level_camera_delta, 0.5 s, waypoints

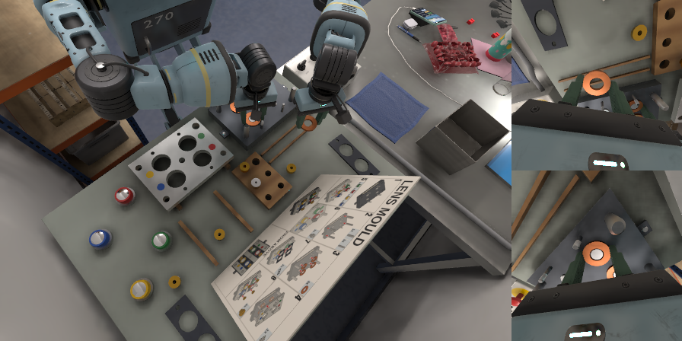R 34 670 458, 0 100 0, -97 0 -25, 45. L 186 611 411, 0 100 1, -97 0 -25, 47. Base. Camera 712, 6 92 39, 100 -6 0

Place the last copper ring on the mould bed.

R500501500500500500513 L500500500500500500491 B500500500
